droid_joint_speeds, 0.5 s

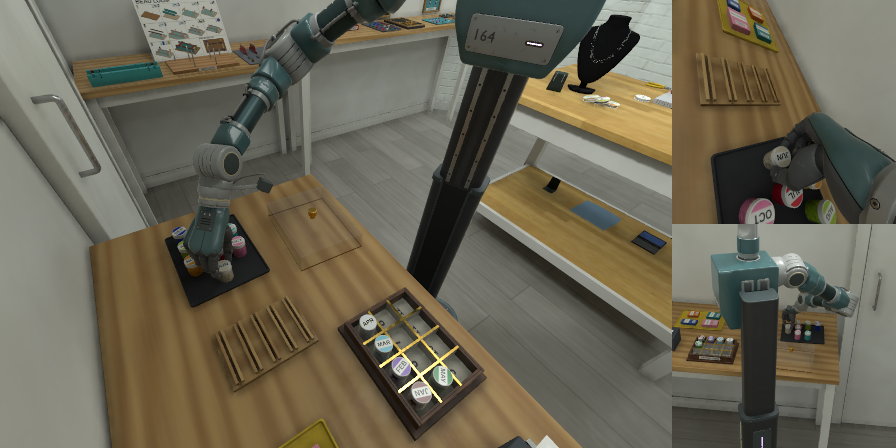R joints 13 54 -34 82 66 -34 -17, 506 -329 45, 0 0 -100, 92 40 0, 18, tips 15 24 125, 15 69 125, 7 43 74, -10 40 66, -22 39 59. Torso joints 902. Base. Camera 735 96 586, -61 -38 -69, -56 83 4

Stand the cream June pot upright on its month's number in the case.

[-0.03, 0.10, 0.06, 0.39, -0.28, -0.19, 0.44, 0.99, 0.002, 0.018, -0.006, 0.004, -0.019, -0.005, 0.000, 0.000, -0.006, 0.000, 0.000, -0.006, 0.002, 0.000, -0.004, 0.000, 0.000, 0.000, 0.000]
